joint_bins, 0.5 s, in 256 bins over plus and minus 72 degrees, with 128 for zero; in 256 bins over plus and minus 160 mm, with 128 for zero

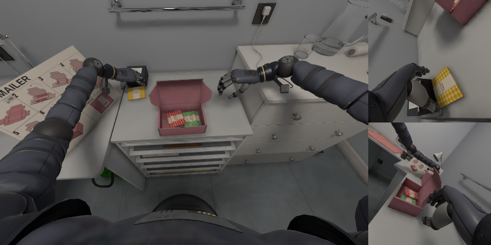R joints 81 49 -90 77 149 -59 -83, 569 -150 943, 1 44 -90, 3 90 44, 35, tips 15 22 124, 21 72 126, 4 72 125, -13 72 121, -28 75 109. L joints 53 35 -32 55 78 -63 -81, 711 325 844, 40 10 -91, -34 94 -5, 96, tips 15 12 123, 21 -104 125, 4 -106 125, -12 -107 122, -28 -105 102. Torso joints 654. Base. Camera 122 4 1354, 57 3 -82, 6 -100 0

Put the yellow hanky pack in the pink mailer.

128 128 128 128 128 128 128 93 128 128 128 128 128 128 128 128 128 128 128 128 128 128 128 123 125 130 120 134 126 109 255 128 128 128 128 128 128 128 128 128 128 128 128 128 128 128 128 128 128 128
